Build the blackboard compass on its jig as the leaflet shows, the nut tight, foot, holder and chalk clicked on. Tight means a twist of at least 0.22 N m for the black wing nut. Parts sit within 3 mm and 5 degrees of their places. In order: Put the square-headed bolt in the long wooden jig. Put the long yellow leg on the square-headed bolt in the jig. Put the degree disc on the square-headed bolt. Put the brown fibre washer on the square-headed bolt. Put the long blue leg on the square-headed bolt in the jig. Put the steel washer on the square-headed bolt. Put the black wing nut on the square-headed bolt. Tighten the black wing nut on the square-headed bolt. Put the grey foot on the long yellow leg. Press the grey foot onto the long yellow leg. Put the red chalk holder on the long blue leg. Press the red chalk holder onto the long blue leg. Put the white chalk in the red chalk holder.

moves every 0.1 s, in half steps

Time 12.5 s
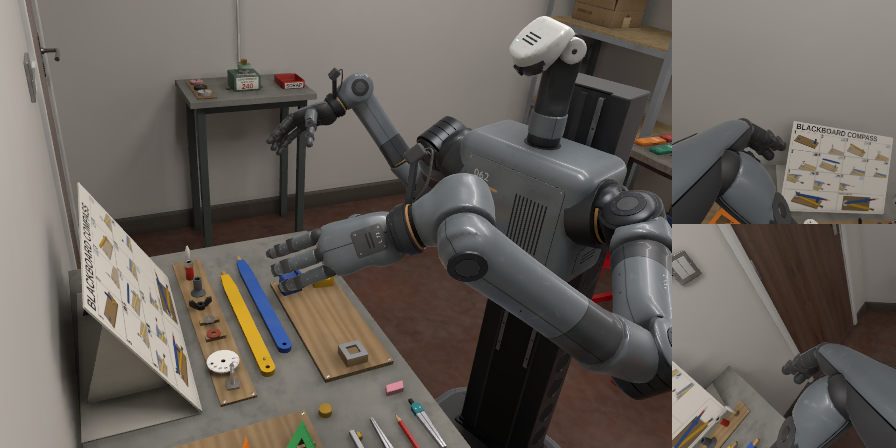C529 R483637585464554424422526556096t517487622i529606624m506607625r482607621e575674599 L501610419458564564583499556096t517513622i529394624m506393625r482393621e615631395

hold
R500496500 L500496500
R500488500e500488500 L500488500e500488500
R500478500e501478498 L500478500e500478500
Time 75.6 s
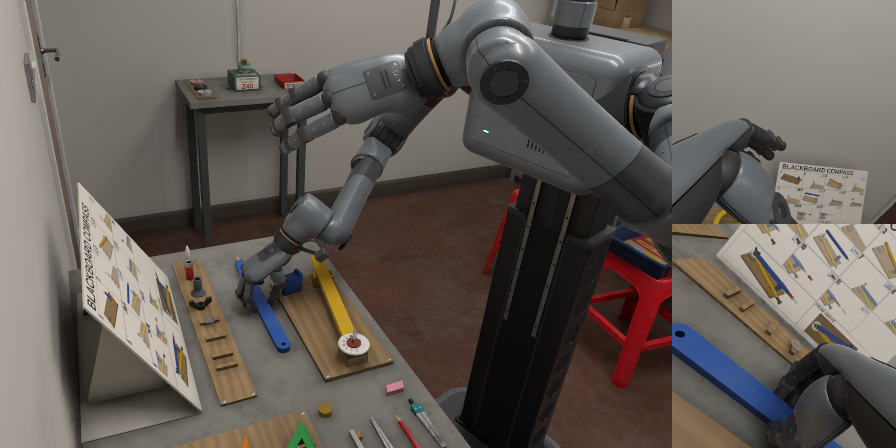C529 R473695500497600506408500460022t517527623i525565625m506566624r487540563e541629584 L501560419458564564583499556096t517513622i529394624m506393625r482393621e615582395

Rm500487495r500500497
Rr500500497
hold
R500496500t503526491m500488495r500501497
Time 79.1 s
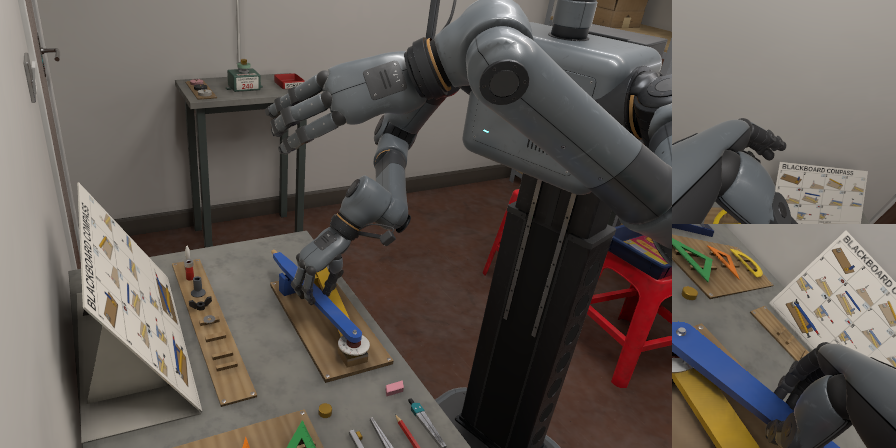C529 R503681490495600506416499447022t517527623i525565625m506566624r486543556e547629589 L501560419458564564583499556096t517513622i529394624m506393625r482393621e615582395

R499510502
R499510502
R500512500
hold
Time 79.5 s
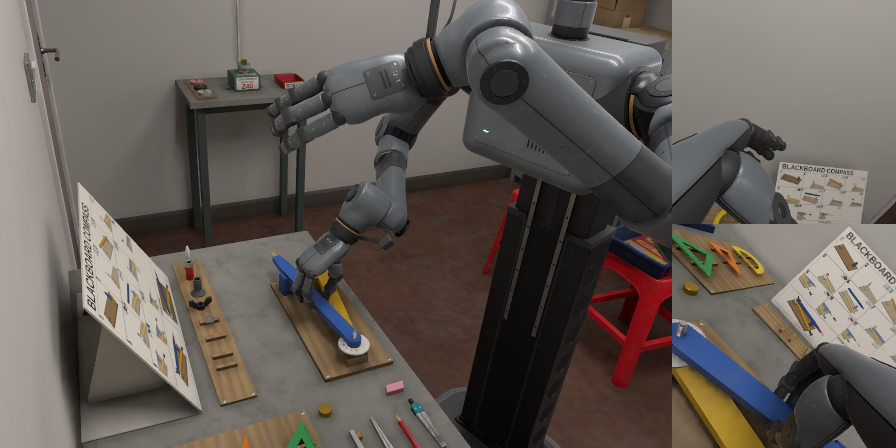C529 R503683491495600506416499446022t517527623i525565625m506566624r486543556e548629589 L501560419458564564583499556096t517513622i529394624m506393625r482393621e615582395

hold
R500500500
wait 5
Rt502515496i499492498m500493498
R500498500t500501500i500499500m500499500
R500496500t500499500i500501500m500501500
R500494500t500499500i500502500m500502500
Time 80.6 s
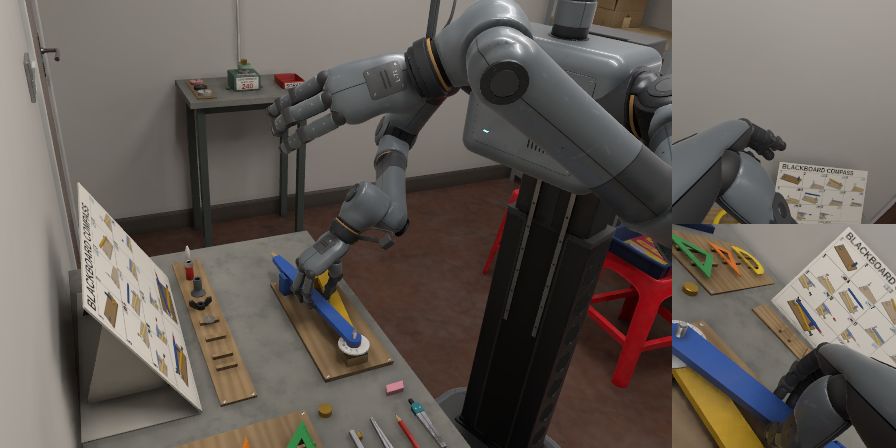C529 R503683490495600506416499447025t517525624i525566625m506567625r486543556e548629588 L501560419458564564583499556096t517513622i529394624m506393625r482393621e615582395

R500488500t500499500i500502500m500502500
R502480501t500498500i500502500m500502500
R502474501t500496500i501505500m500504500r500499503
R500474500t500497500r500498506
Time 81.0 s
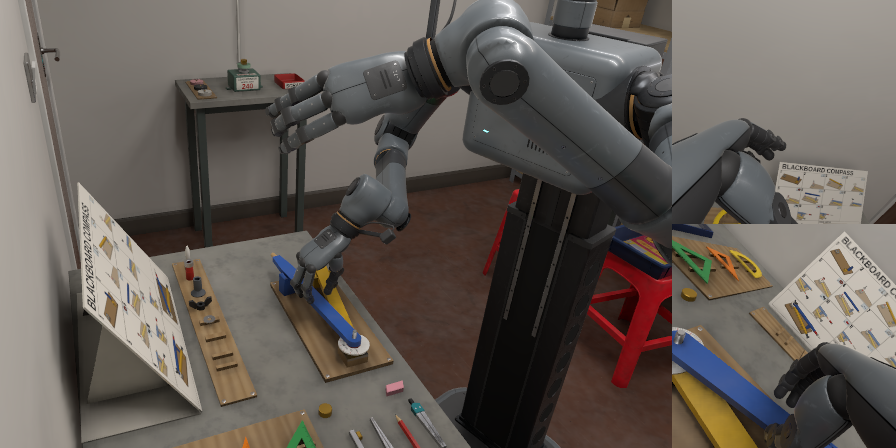C529 R503679490495600505415499447030t517523624i526569625m506569625r486543557e547629589 L501560419458564564583499556096t517513622i529394624m506393625r482393621e615582395

R500486500502500501500r500497507
Rr500499506
R501500498r500500504
Rr500500503
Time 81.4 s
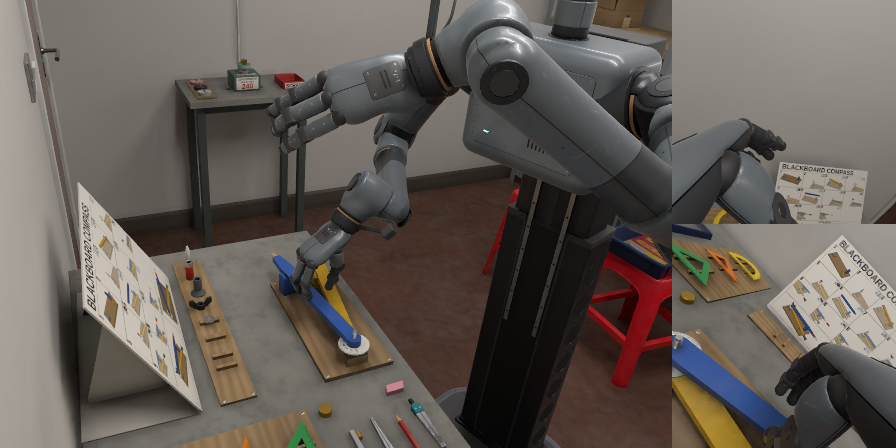C529 R503677490495600506415499447035t517521624i526573625m506572625r487540565e547629589 L501560419458564564583499556096t517513622i529394624m506393625r482393621e615582395

hold
Rt500497501i500504501m500496498
Rt500487502i501515502m500483487
Rt500475500i502526500m500474469
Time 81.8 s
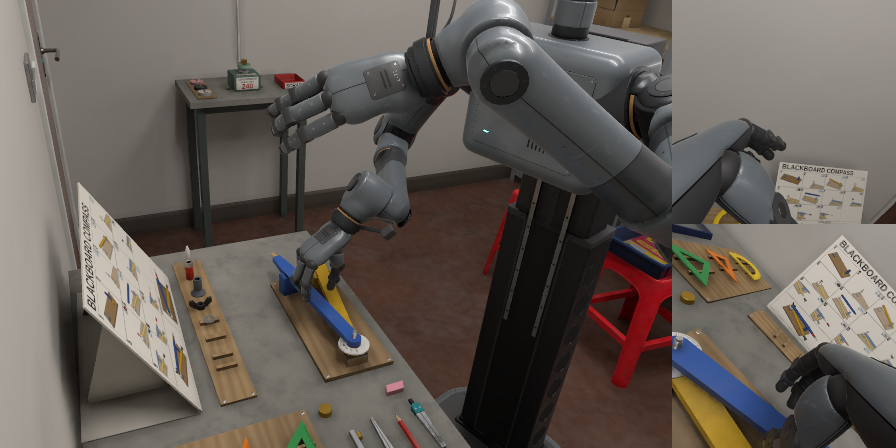C529 R503677490495600506415499447042t517513625i527583627m506560617r487540566e547629589 L501560419458564564583499556096t517513622i529394624m506393625r482393621e615582395

Rt500471497i502527497m500478459
Rm500490466
Rm500497484
Rt500496499m500499494
